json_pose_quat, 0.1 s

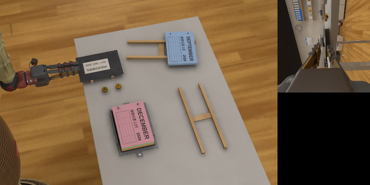R 460 368 27, 100 0 -1, -1 -1 -100, 24. Base. Camera 481 -736 1455, 13 54 -83, 97 -24 -1
{"arm": {"position": [0.460, 0.368, 0.027], "rotation": [0.496, -0.503, 0.501, -0.500], "gripper": 0.024}, "base": [0.000, 0.000, 0.000]}

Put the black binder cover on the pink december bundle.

{"arm": {"position": [0.466, 0.368, 0.026]}}
